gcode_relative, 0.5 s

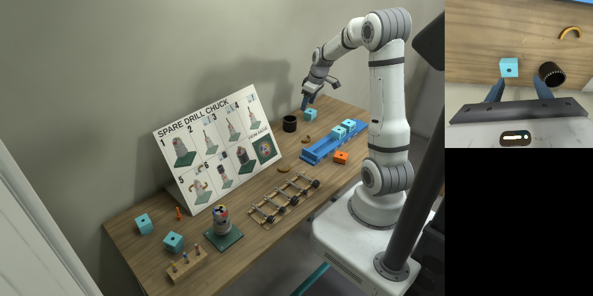R 517 -214 985, 21 5 -98, -20 98 1, 62. Base. Camera -199 753 1690, 65 -45 -61, -63 -77 -9

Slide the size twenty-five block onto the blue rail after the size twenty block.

G91 G1 X-30.8 Y119.5 Z56.2 A1.9 B3.8 C29.5 S61.9
